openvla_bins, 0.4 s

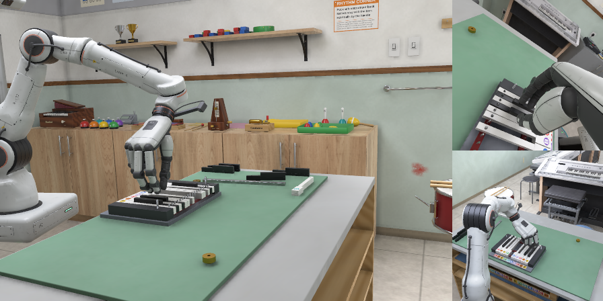R -189 95 1219, 8 99 13, -49 16 -86, 20, tips 21 46 177, 34 87 178, 9 87 178, -14 57 94, -31 56 84. Base. Camera 387, -4 -98 -17

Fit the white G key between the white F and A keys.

143 111 138 126 103 121 67 128 121 128 128 135 128 128 135 128 128 128 128 128 128 128 128 128 128
